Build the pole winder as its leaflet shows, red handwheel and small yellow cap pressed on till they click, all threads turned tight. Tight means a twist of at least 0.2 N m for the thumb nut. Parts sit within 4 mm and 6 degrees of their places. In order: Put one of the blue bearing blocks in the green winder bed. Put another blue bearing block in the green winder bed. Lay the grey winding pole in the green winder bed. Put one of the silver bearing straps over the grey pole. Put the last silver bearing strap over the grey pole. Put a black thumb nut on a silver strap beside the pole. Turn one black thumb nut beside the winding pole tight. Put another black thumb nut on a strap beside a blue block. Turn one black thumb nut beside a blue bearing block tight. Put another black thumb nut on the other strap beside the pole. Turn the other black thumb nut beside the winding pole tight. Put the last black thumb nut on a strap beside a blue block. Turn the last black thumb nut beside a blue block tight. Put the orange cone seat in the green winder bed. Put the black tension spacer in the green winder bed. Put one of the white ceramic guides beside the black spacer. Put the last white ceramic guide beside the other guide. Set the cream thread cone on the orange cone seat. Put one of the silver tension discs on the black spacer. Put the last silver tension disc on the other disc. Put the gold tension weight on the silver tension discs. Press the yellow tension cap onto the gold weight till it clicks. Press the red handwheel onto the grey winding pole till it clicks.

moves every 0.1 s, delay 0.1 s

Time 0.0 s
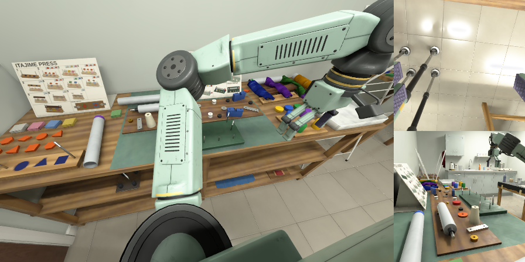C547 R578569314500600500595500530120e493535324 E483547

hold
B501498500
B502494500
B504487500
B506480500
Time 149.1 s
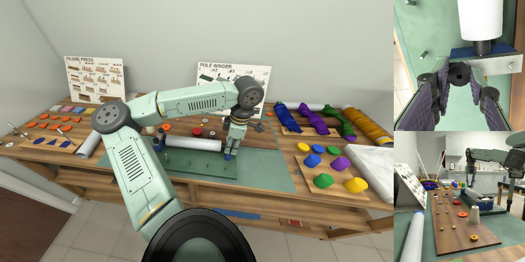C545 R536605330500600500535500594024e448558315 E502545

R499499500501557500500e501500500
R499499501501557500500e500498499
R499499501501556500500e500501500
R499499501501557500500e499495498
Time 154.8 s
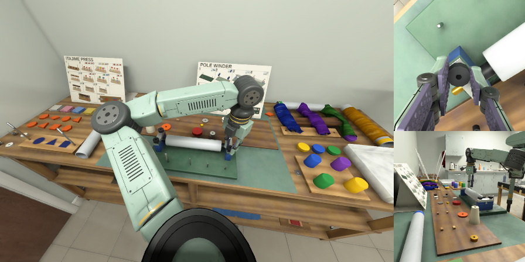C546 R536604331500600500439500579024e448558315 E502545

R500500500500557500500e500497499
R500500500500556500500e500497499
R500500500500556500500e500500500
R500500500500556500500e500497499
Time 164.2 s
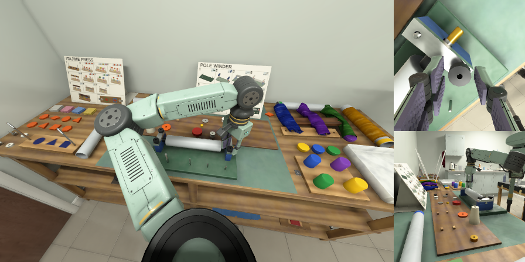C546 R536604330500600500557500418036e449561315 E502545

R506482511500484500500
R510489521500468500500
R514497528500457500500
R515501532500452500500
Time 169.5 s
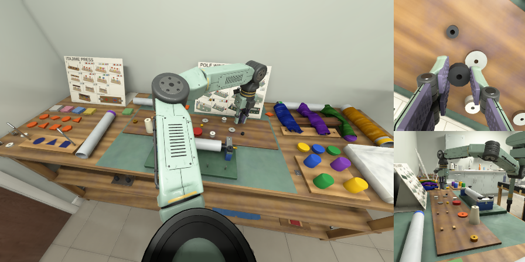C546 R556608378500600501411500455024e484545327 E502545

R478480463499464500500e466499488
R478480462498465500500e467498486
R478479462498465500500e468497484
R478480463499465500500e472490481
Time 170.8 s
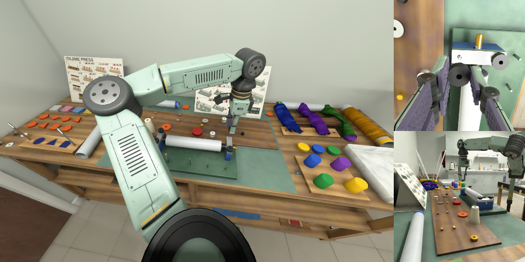C546 R538592346500600500491500400024e455541313 E502545

R500516500500490500500
R500521499501488500500
R500521499501490500500
R500517499500494500500
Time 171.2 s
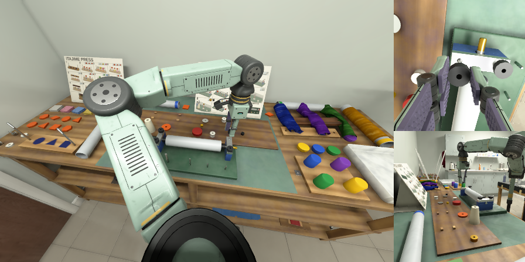C546 R538597346500600500502500400024e454542313 E502545

R500513500
R500509500
R500507500
R500504500
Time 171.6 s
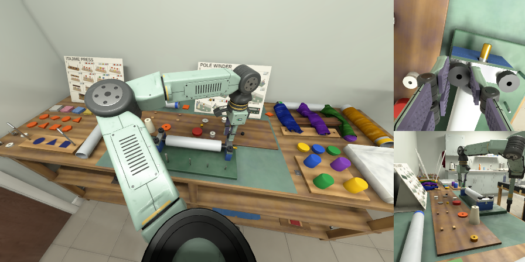C546 R538603346500600500508500400024e454543313 E502545

R500502500
hold
hold
R500502501500522500500e498512504
R500502501500545500500
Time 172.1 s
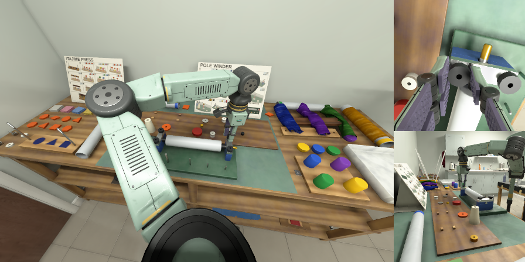C545 R538604346500600500506500400024e454544313 E502545

R500502501501557500500
R500502501501558500500
R500502501500557500500
R500502501500557500500e500521507
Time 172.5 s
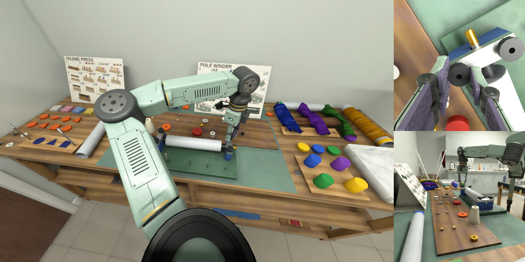C545 R538604346500600500434500425024e454551316 E502545

R500502501500558500500
R500502501500557500500
R501502501500556500500e500500500
R501502501500556499500
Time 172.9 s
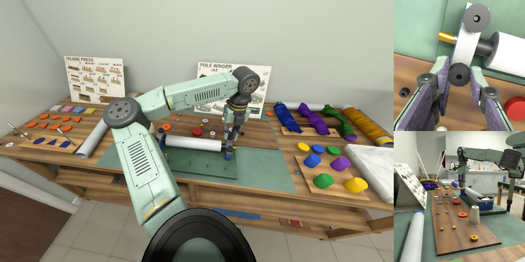C545 R538604346500600500401500487024e454558318 E502545

R501502501500557499500e499503500
R501502501500558500500e499497499
R501502501500558500500
R501502501500556499500e500504501
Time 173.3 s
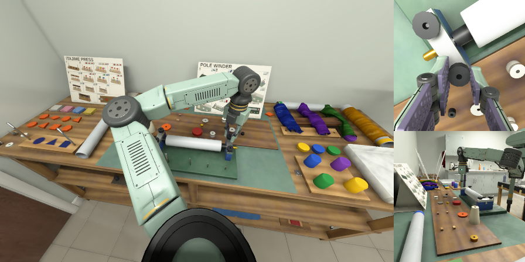C545 R539604346500600500429500570024e454557318 E502545

R501502501500558499500e499499499
R501501500500557500500
R501501500500558500500e499505501
R501501500500557500500e499498499
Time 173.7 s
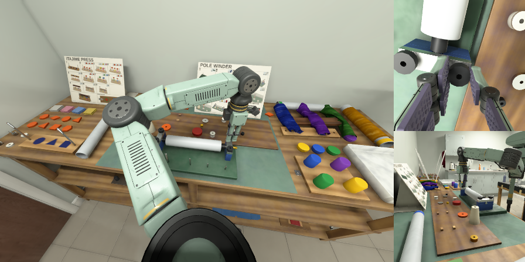C545 R539604346500600500503500600024e454557318 E502545

R500501500500557500500
R500501500500558500500e499505501
R500501500500556500500e499498499
R500501500500556500500
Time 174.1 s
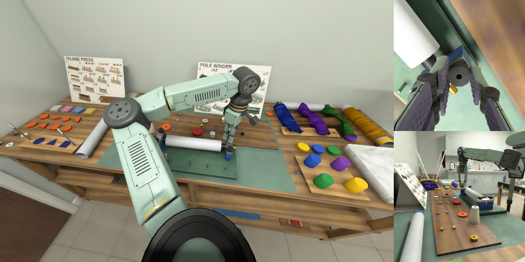C546 R539604346500600500568500574024e454558319 E502545

R500501500500556500500e500504501
R500501500500557500500e499498499
R500501500500557500500
R500501500500557500500e501503501
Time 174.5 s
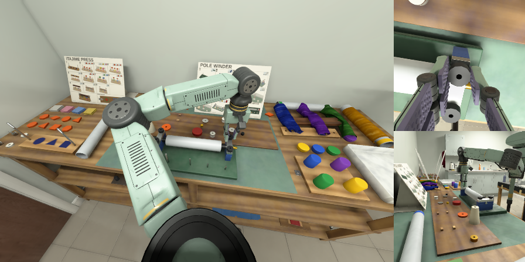C546 R538604346500600500600500492024e454558318 E502545

R500501500500556500500e498497498
R500501501500554500500
R500501501500544500500
R500501501500531500512
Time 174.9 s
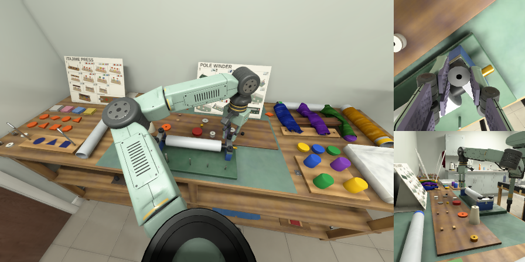C545 R538604346500600500565500424024e454558318 E502545

R500501500500517500500
R500501500500507500500
R500500500
hold
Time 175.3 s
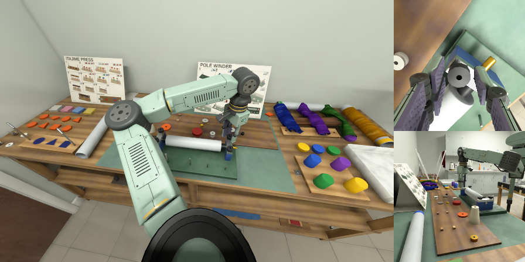C546 R538604346500600500548500412036e454560319 E502545

R500500500500500500500
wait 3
R500500500500477500500
R501500500500454500500e498484495
R501500500500443500500
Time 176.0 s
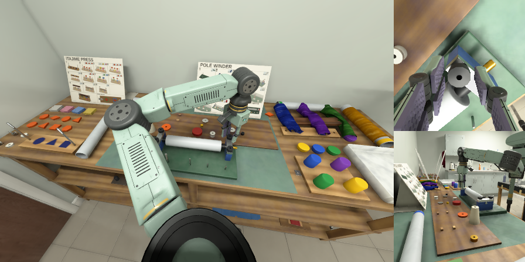C546 R538604346500600500565500424036e454560319 E502545

R501500500500441500500
R500500500500441500500
R500499500500442500500
R500499500500443499500
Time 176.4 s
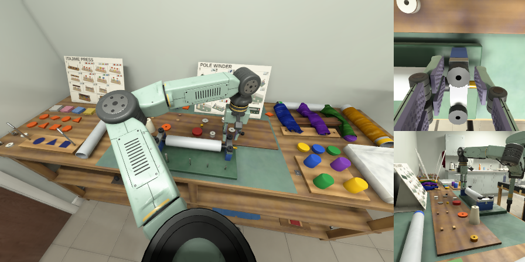C546 R539604346500600500600500498036e454552316 E502545

R501500501500443499500
R500500501500443500500e501496499
R501500501500441500500
R500500500500441500500e500505502
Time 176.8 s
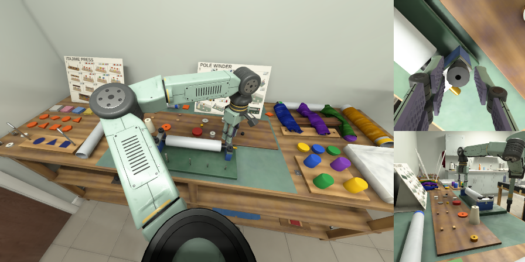C546 R539604346500600500577500564036e454546314 E502545

R500500500500443500500
R500500500500442499500e500503501
R500500501500442500500e499500500
R499500501500442500500e499499499
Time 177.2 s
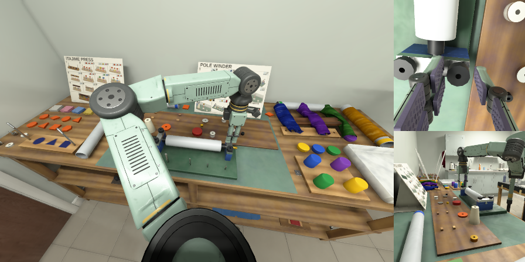C546 R539604346500600500494500600036e454546315 E502545

R499500501500442500500e500501500
R499500500500442500500
R500500500500442500500e499503501
R500500500500442500500
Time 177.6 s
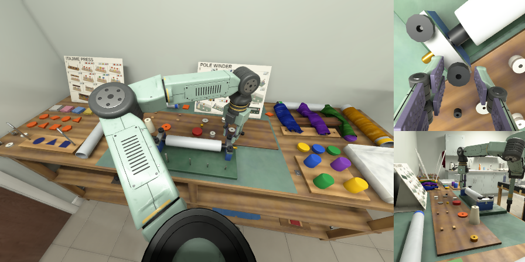C546 R539604347500600500429500570036e454546314 E502545

R500501500500442500500e499503501
R499500500500442500500e499501500
R499500499500442500500e499500499
R499500500500443500500e499502500
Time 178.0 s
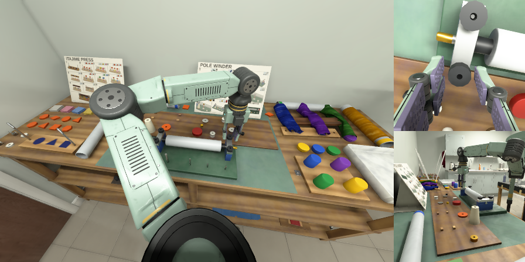C546 R538604347500600500401500484036e454547314 E502545

R500500499500442500500
R500500499500443500500e499501500
R499499499500446500464e499499499
R500501500500461499500
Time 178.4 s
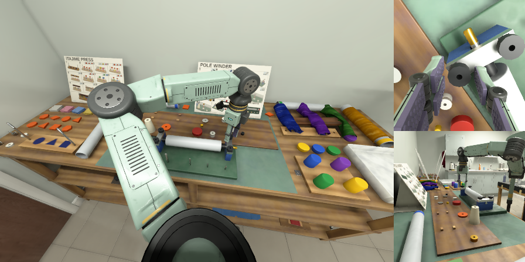C545 R538604346500600500445500416036e454545314 E502545

R500501500500480500500
R500501500500492500500
hold
hold
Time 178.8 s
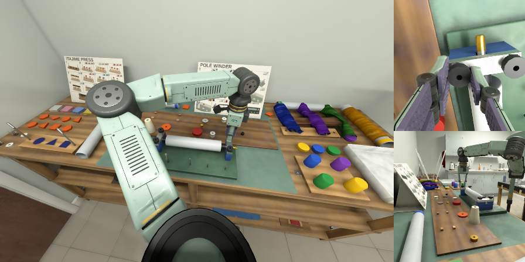C546 R538604346500600500470500405025e454544313 E502545

R500500501500523500500
R500500501500545500500e499519507
R500500501500556500500
R500500501500557500500
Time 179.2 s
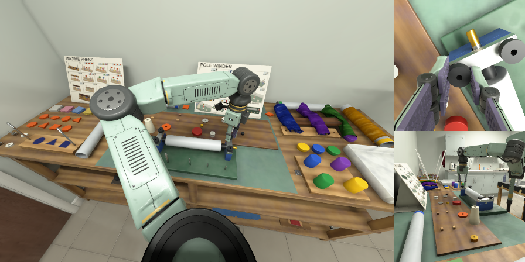C546 R538604346500600500434500424024e453547315 E502545

R500500501500556500500
R500500501500557500500
R500500501500557500500
R500500501500557500500
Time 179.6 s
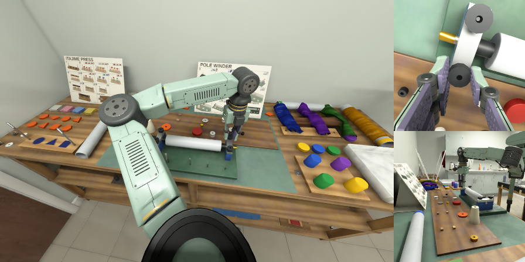C546 R538604346500600500400500496024e453555317 E502545

R500500501500556500500e501501501
R501500501500557500500
R501500501501557500500e501501501
R501500501501558500500e500496499
